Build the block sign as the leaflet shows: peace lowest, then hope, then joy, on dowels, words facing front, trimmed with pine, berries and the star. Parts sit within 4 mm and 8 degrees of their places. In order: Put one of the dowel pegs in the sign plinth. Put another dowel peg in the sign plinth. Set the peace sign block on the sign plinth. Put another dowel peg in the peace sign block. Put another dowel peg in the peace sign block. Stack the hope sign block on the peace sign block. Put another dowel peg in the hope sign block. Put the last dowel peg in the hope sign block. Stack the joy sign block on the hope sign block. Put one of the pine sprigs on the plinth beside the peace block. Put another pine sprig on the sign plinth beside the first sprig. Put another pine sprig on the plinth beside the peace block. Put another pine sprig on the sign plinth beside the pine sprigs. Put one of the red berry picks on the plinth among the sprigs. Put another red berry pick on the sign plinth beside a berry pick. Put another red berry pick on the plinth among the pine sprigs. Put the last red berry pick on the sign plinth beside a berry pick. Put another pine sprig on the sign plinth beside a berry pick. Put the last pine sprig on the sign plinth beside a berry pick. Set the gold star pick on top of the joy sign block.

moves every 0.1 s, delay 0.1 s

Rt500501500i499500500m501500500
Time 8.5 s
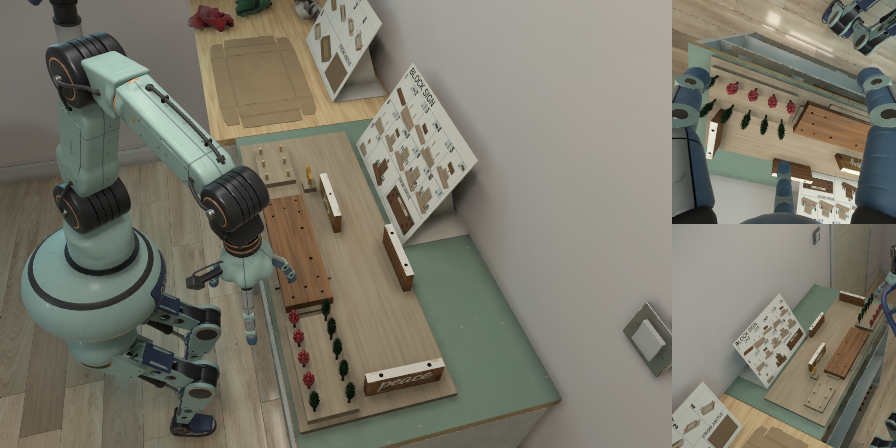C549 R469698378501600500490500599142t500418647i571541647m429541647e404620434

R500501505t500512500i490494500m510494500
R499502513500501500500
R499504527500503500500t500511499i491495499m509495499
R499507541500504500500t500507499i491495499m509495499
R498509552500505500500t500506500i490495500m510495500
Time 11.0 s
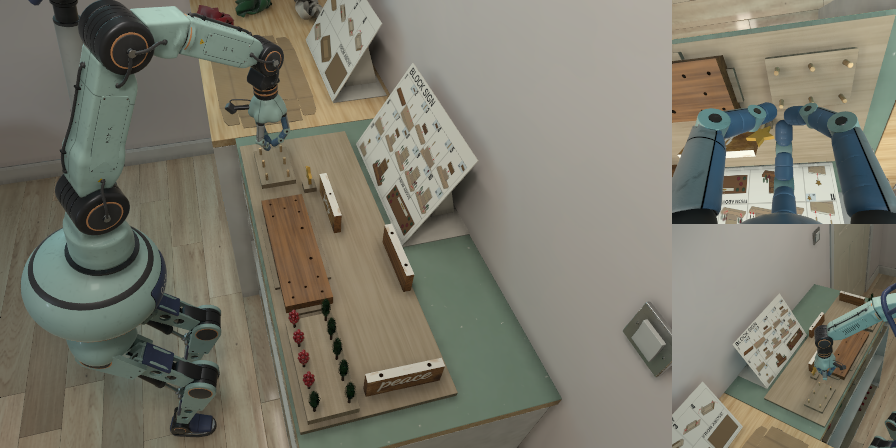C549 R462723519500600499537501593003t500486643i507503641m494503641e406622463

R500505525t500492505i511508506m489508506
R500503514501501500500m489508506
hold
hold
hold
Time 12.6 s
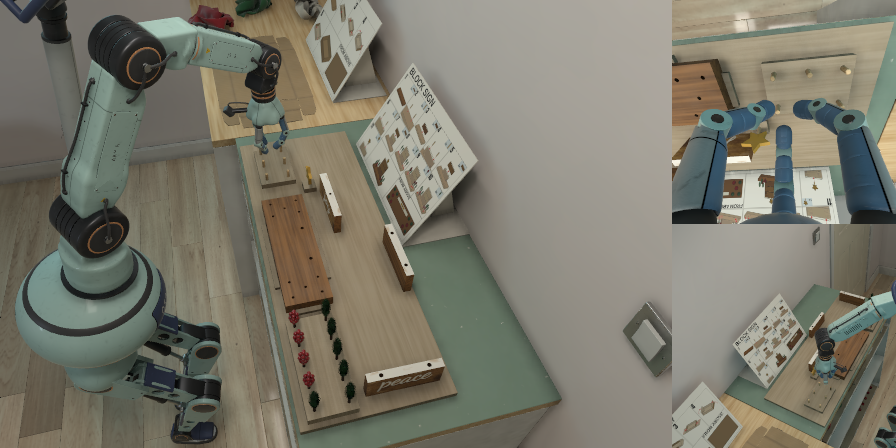C549 R460725516500600500534500594022t500481647i517510647m483509647e411625456

B504464519
B504466518
B504468517
B503471515
B503476513
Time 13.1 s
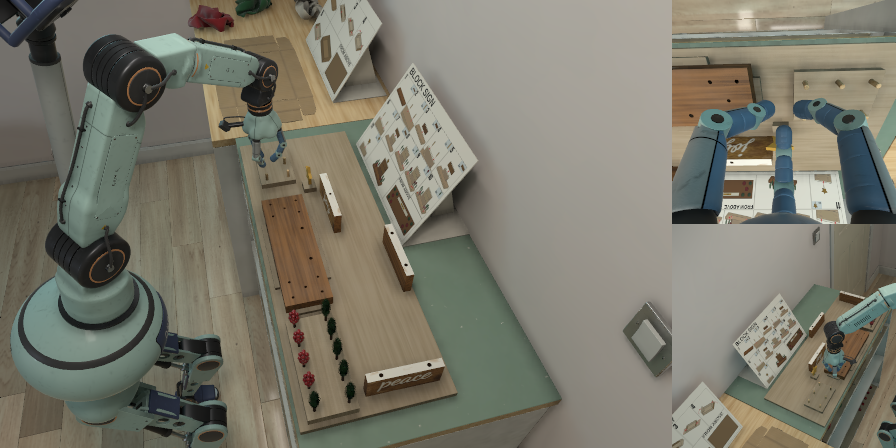C549 R460725503500600500528500596022t500481647i517510647m483509647e415625440

B502480510
B501485508
B501491505
hold
hold
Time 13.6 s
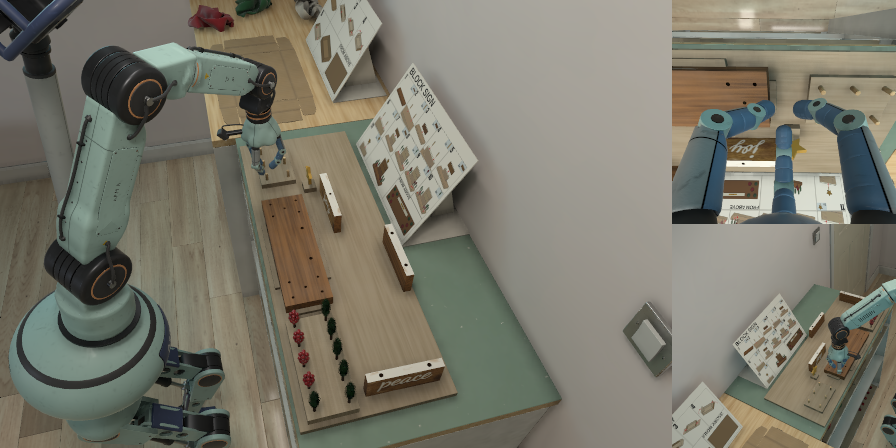C549 R460725497500600500525500597022t500481647i517510647m483509647e417625432

hold
hold
hold
hold
hold
R499505506
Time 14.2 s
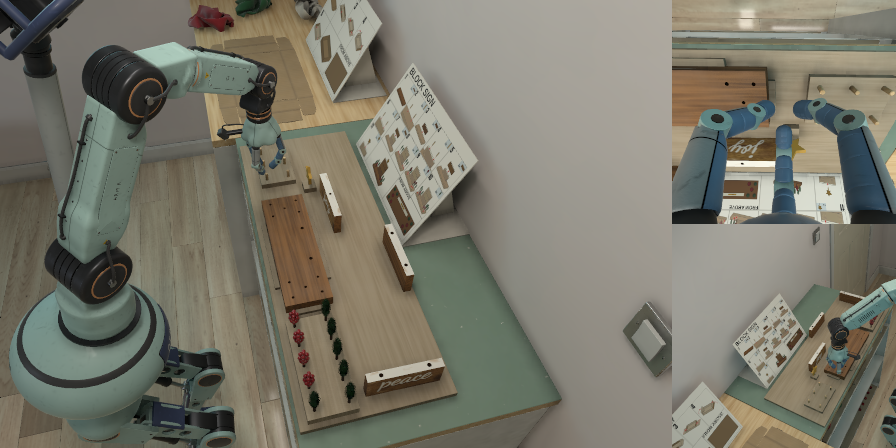C549 R460725498500600500525500597022t500481647i517510647m483509647e418625432

R499511514
R498521525
R496531532500501500500
R496536529501501500500
R498536520
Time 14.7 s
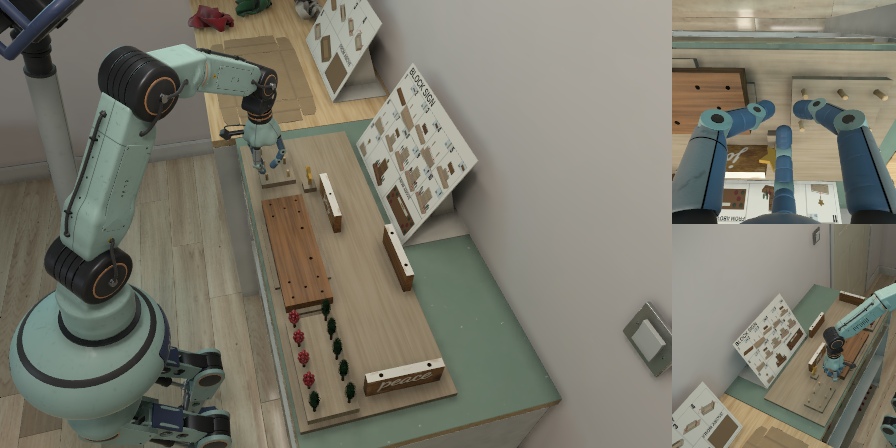C549 R459734507500600499525501597022t500481647i517510647m483509647e421631441

R499529509
R499520503
R499510500
hold
hold
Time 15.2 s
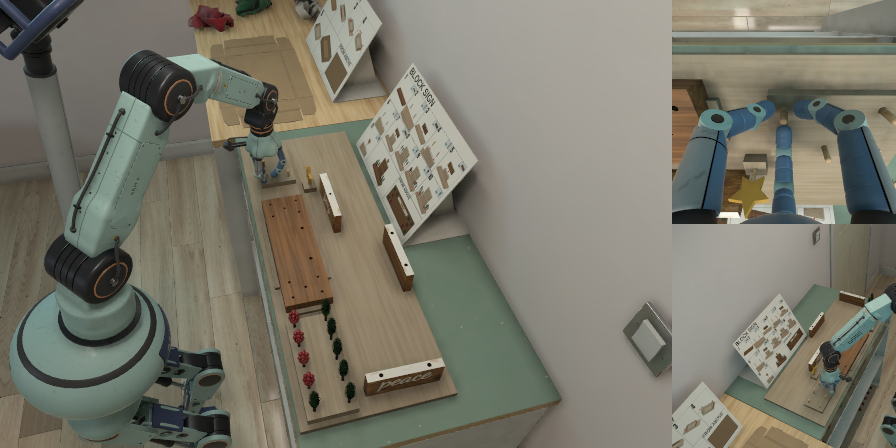C549 R458747513500600500526500597022t500481647i517510647m483509647e424637448

Rt500506500i496498500m505497500
hold
Rt500506500i496497500
Rt500505500i496497500m505497500
Ri496497500
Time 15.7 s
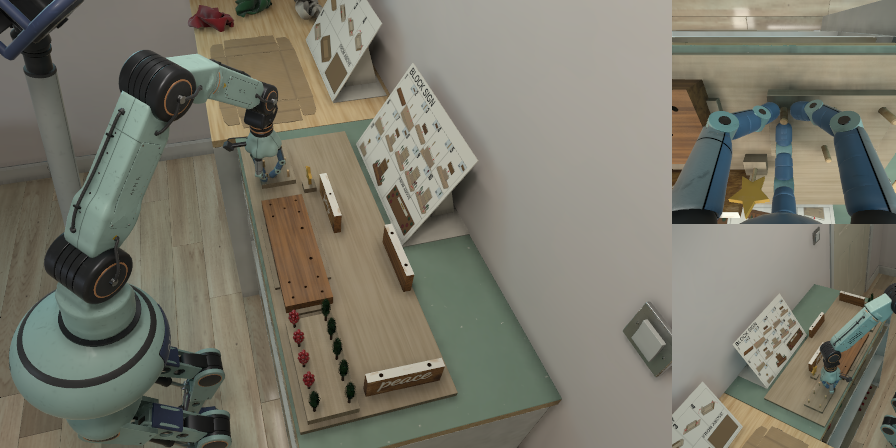C549 R458747513500600501526499597013t500487647i513508647m488507647e424636448

Rt500504498i495497498m505497498
R501499500t500509496i489494494m511494494
R501493500
R500486500t500507497i492496496m508495495
R500481500t500505497i493496496m507496496
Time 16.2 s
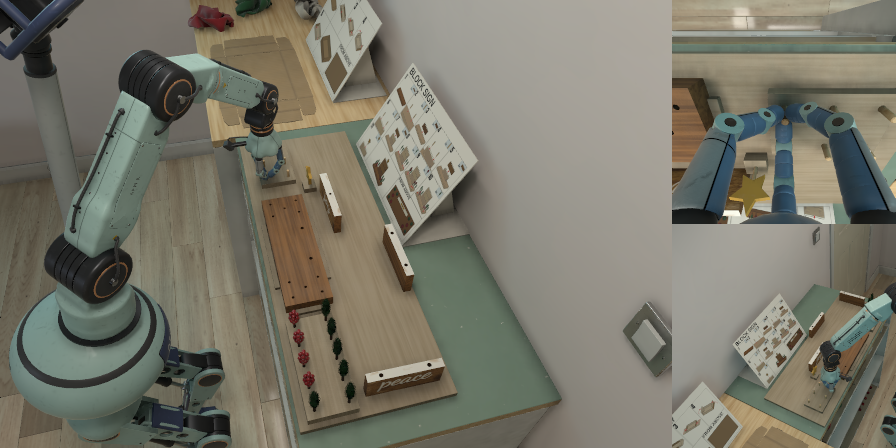C549 R458746513500600501526499597003t500492646i509505646m492505646e424636448

R501478497t500504498i494497497m506496497
R509475488i495497497m505497497
R517475475
R525480461
R530486451t500504498
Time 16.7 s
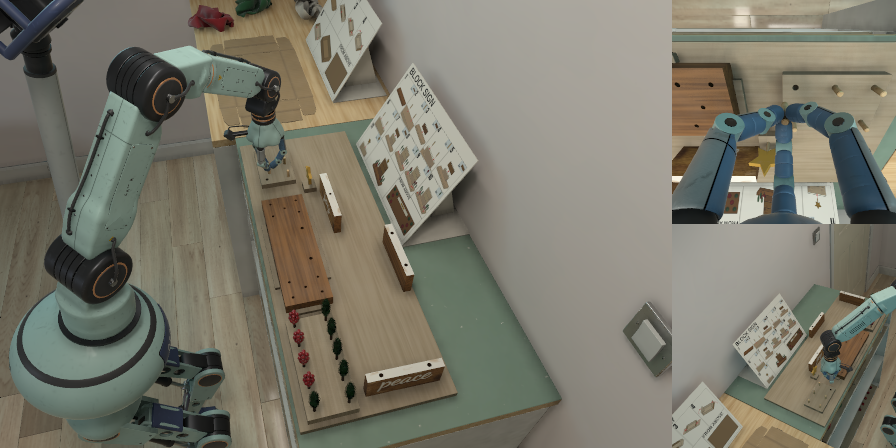C549 R462733507500600501526499597004t500491646i510505646m491505646e422631441

R531493447
R530498445t500505498i494497497m507496497
R528502445i493497497
R526505448
R522511458i494497497m506497496
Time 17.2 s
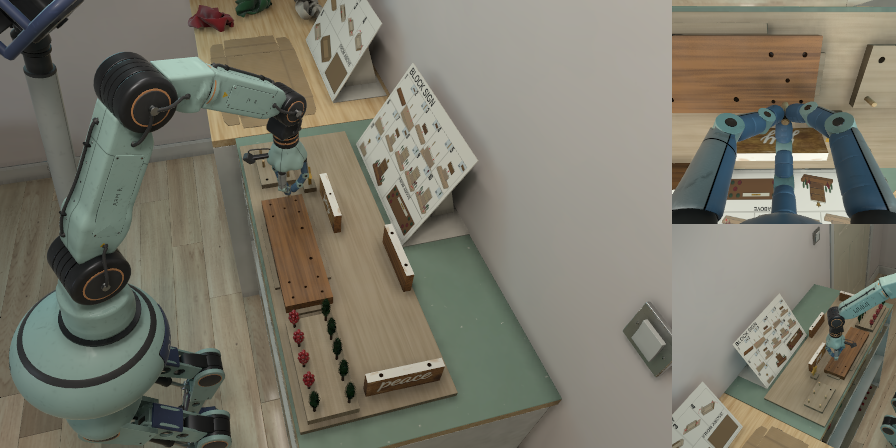C549 R478730479500600501526499597004t500491646i510505646m491505646e423626426

R516516469t500503498i496498498m505498497
R508518485t500502499i497499499m503498498
R503516495i498499499m502498499
R500509499i497499498m503498498
R500503500i496498498m504498498
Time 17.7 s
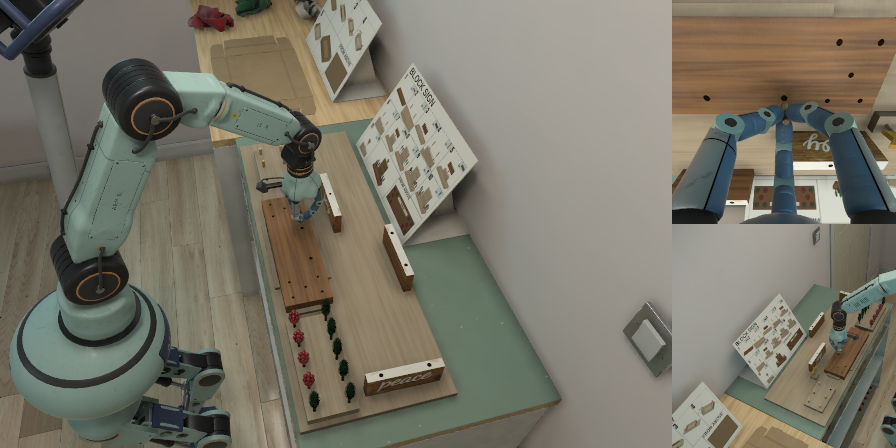C549 R485738466500600501526499597005t500491646i510506646m491505646e426627424

hold
Rt500503498
Ri495498498m505497498
R499502500
R499504500t500504498i494497497m506497497
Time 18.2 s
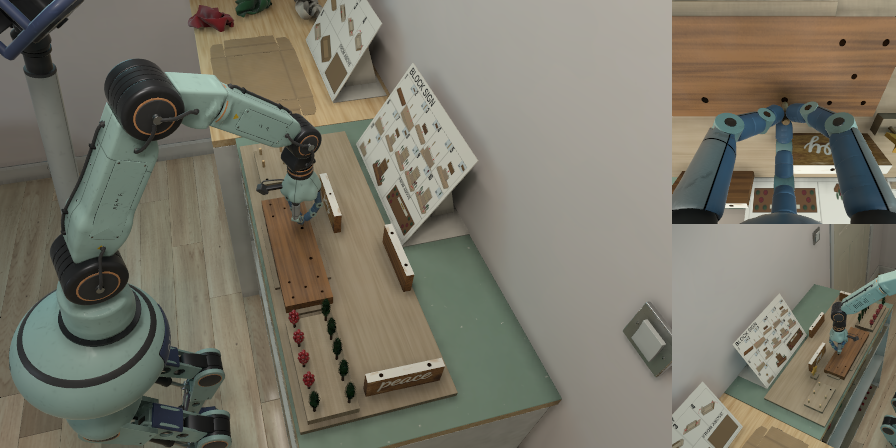C549 R485738465500600501526499597004t500491646i510506646m491505646e427627424

R500504500t500505498i493497497m507496496
R500504499
R500505499i494497497
R500506500t500504498m506497497
Rt500503498i496498497m505498497
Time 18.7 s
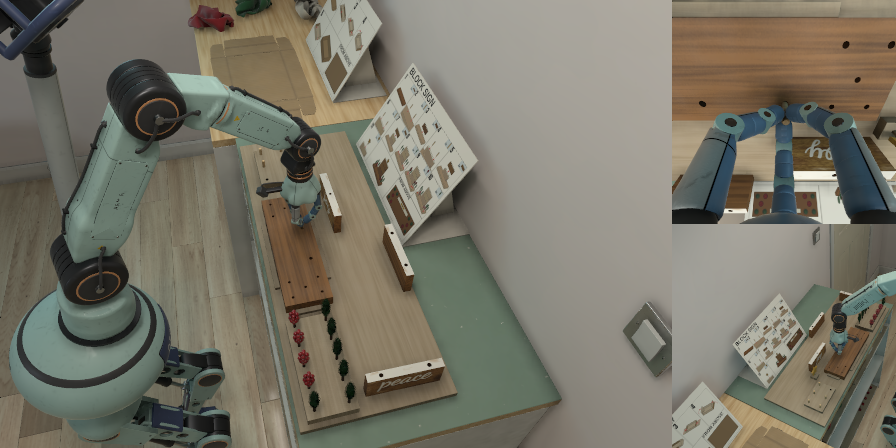C549 R485741465500600500526499597004t500491646i510505646m491505646e428627424

Rt500502499i496498498m504498498
R500500500i497499498
Rt500504498i494497497m506497497
R500501500t500506497i492496496m508496495
R500504500m507496496
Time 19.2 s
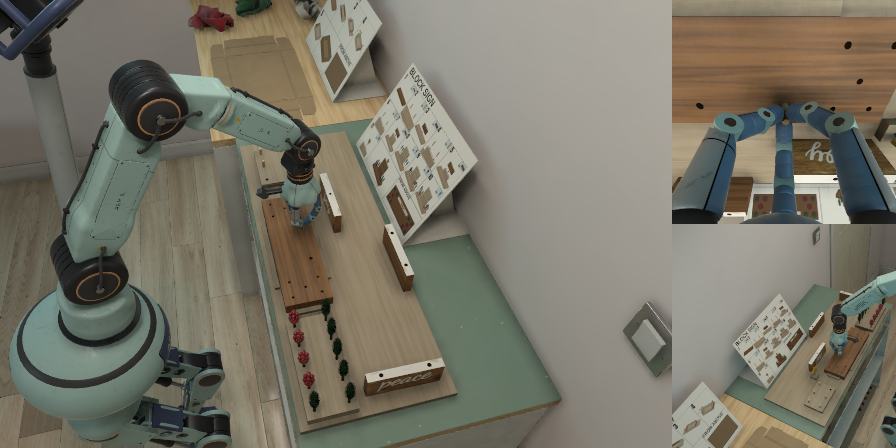C549 R485742465500600500526499597004t500491646i510506646m491505646e428628425

R500508500m508496496
R500509500
R500507500t500504498i494497497m506497497
Rt500501499i498499499m502499499
R500500500t500499500i501501500m499500500
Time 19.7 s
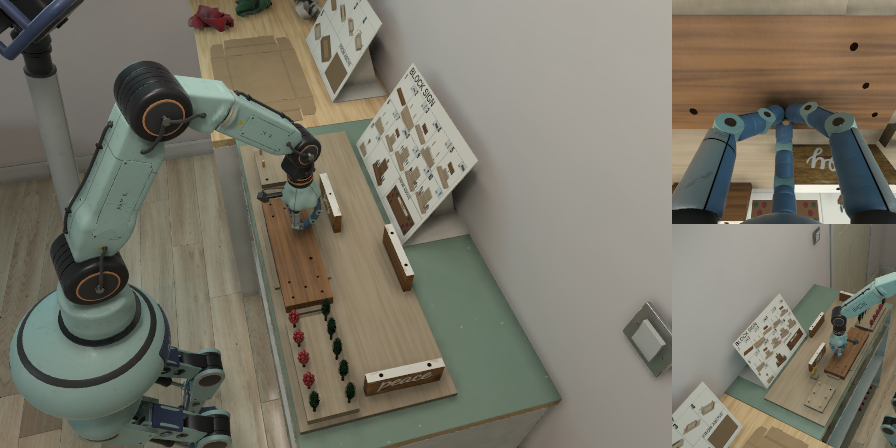C549 R485745465500600500526499597004t500492646i510505646m492505646e429629426

Rt500497500i503502500m497502500
Rt500495500i504503500m496503500
Rt500489500i509505500m491505500
Rt500491500i506503500m493504500
hold
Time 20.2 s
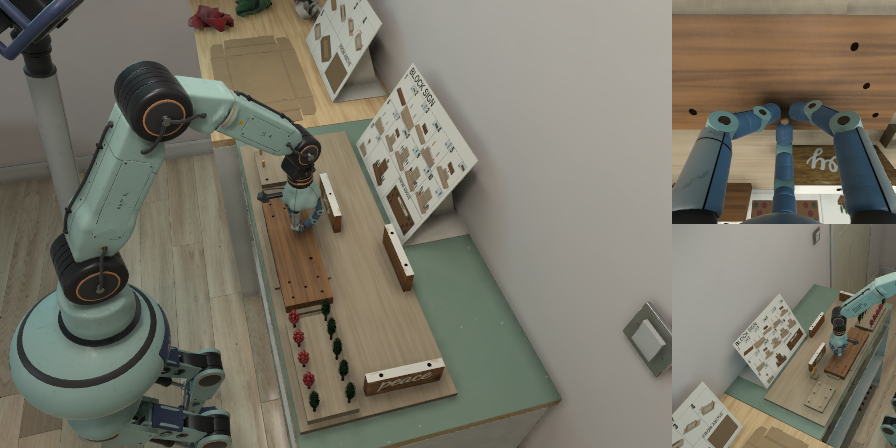C549 R485745465500600500526499597015t500485646i514508646m487508646e429629426

R500498500t500500501i500500501m499500500
R500492500
R499486501m501499500
R497480507
R495477516
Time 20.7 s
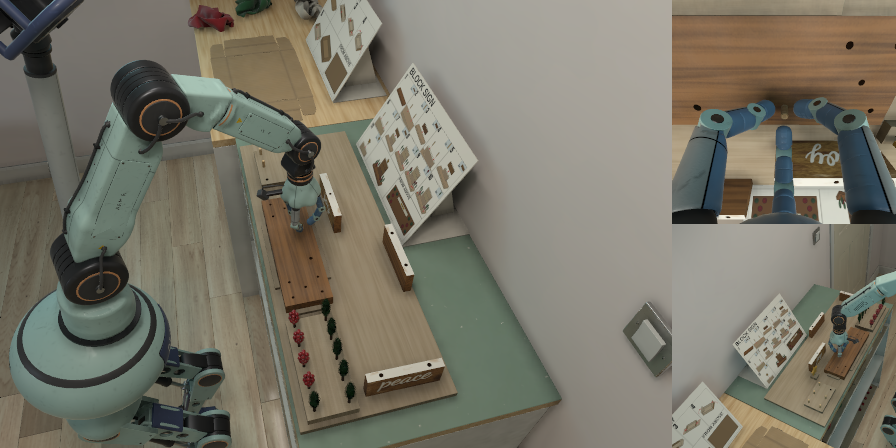C549 R485742466500600501526499597023t500481647i517510647m483510646e428628425

R491481532
R487487546
R484493554
R483497557
R483499558
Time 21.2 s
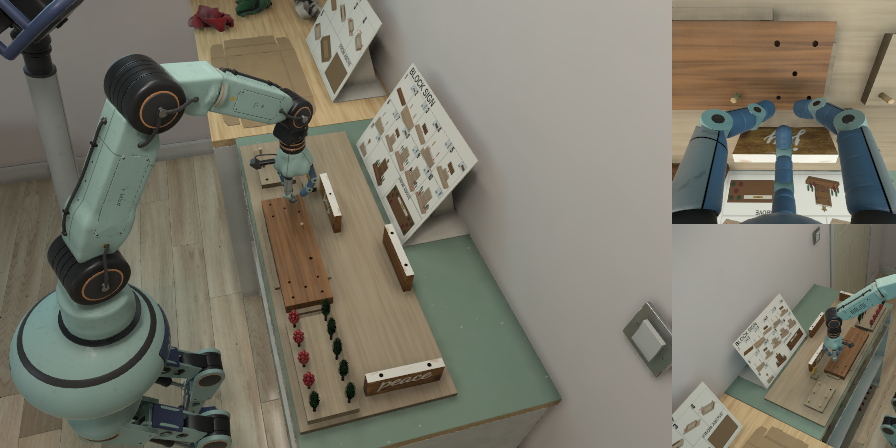C549 R479733484500600500526500597022t500481647i517510647m483509646e426628430

R485501556
R489508552
R495516544
R499524529
R502528514
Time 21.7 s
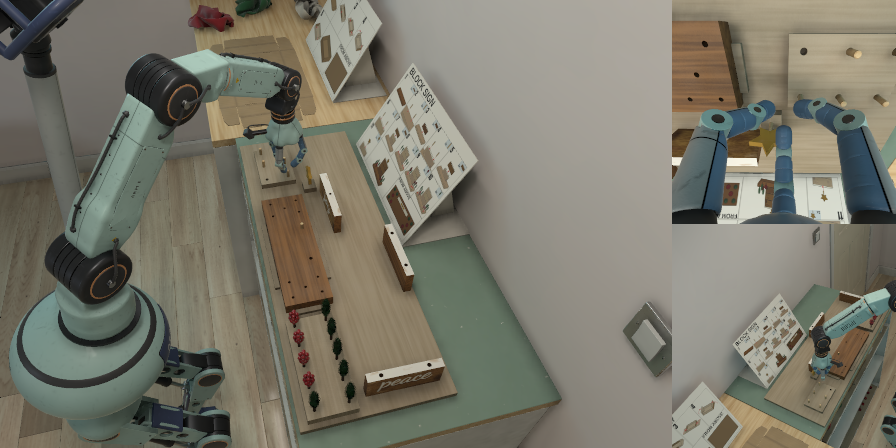C549 R472736513500600500526500597022t500481647i517510647m484509646e428638447

R502524505
R501517501
R500509500
hold
R500500499
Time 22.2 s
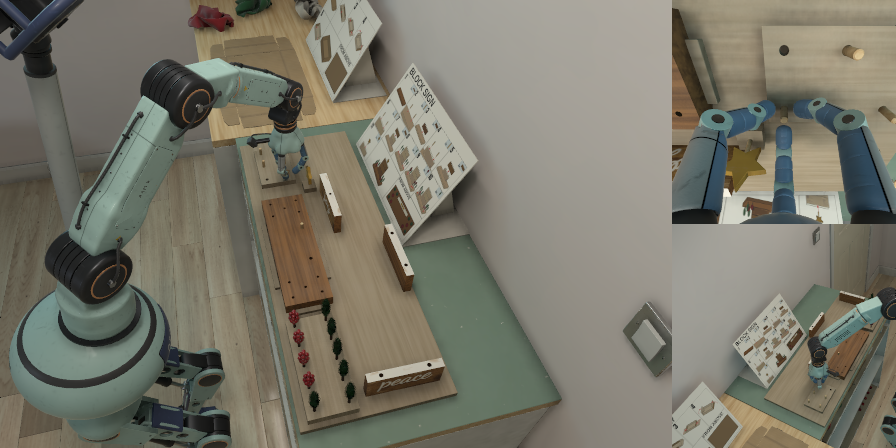C549 R473747517500600500526500597022t500481647i517510647m484509646e431643452

hold
Rt500506500i495497500m504498501
hold
Rt500506500i495497500m504498500
Rt500505499i494497499m506497499
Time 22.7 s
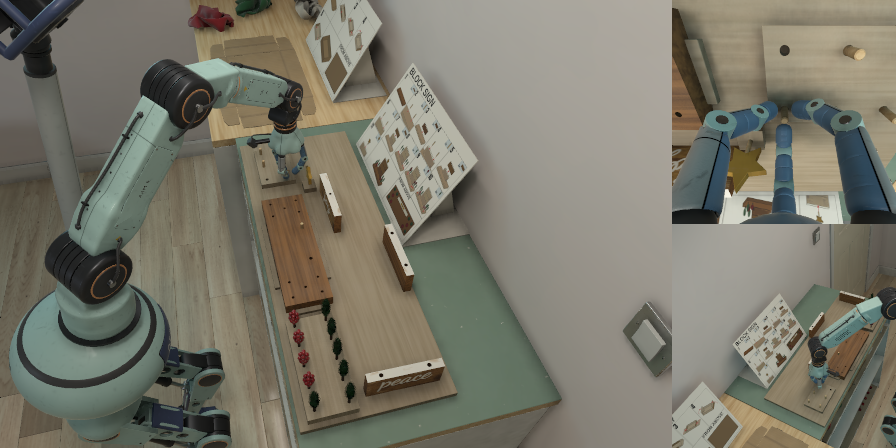C549 R473747517500600501526499597016t500485647i514508647m486508647e431643452

Rt500507496i491495495m509495495
Rt500502500i497499500m504498500
R500499500t500506497i492496496m507496496
R500493500t500512494i486492491m514492491
R500487500t500515491i481489486m518489486
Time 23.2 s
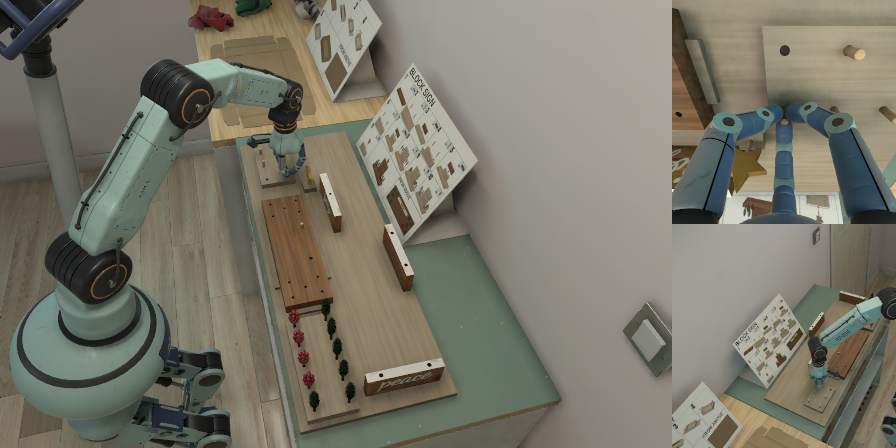C549 R473746517500600501526499597005t500490646i509505646m491506646e431643452

R500482500t500512493i484491489m515491490
R500478498t500511494i486492491m514492491
R503476488
R506476476i485492490
R510481460
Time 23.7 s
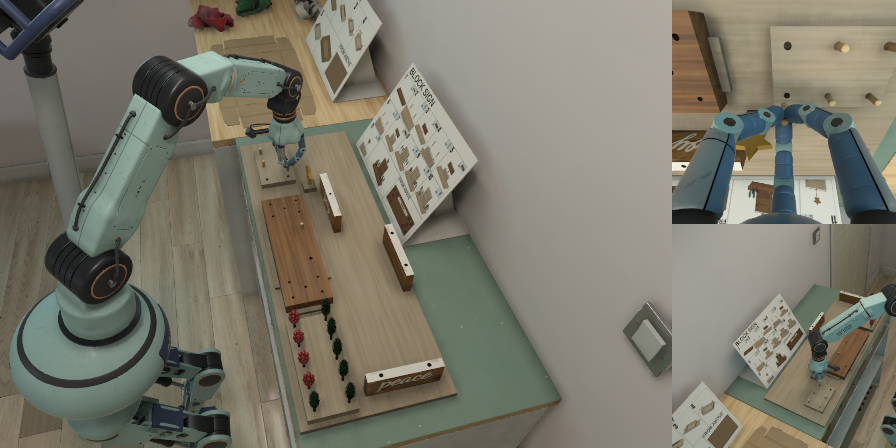C549 R473736515500600501526499597002t500492645i508504645m492505645e429639448

R513486448
R515490442
R515493442
R515495441
R515497440
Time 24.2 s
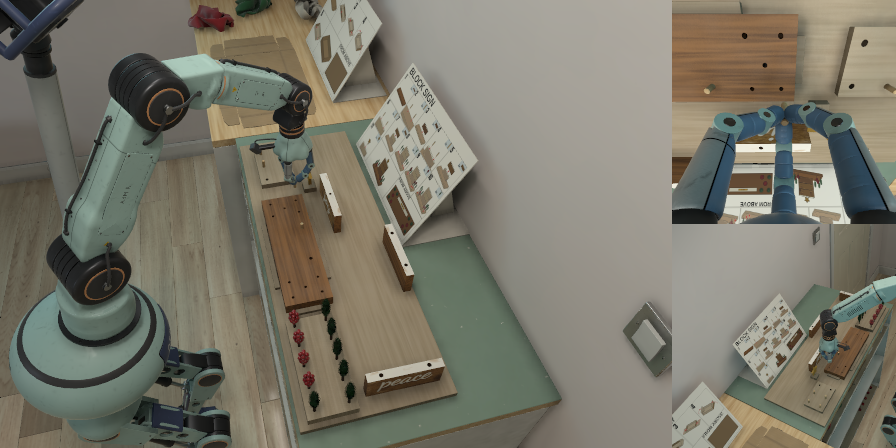C549 R479729491500600501526499597002t500492645i508504645m492505645e426629431

R515499441
R515501441
R514504442
R512508445
R510513456
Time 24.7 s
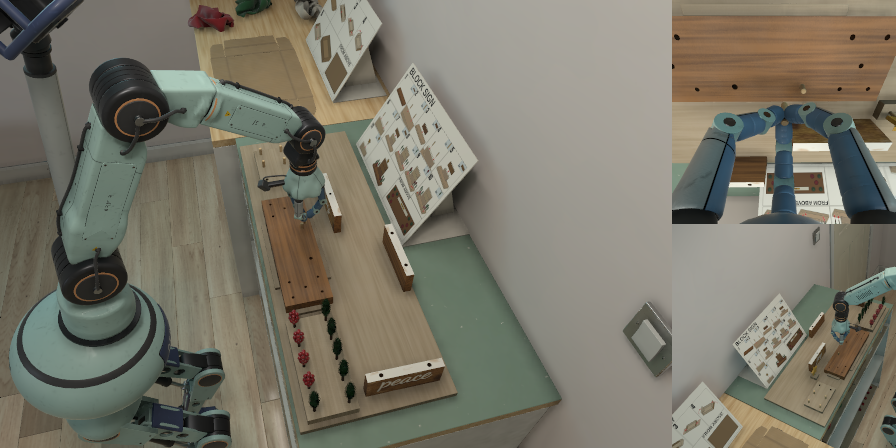C549 R488729456500600501526499597002t500492645i508504645m492505645e423623418

R507518469
R504519483
R502515494
R500508499
hold
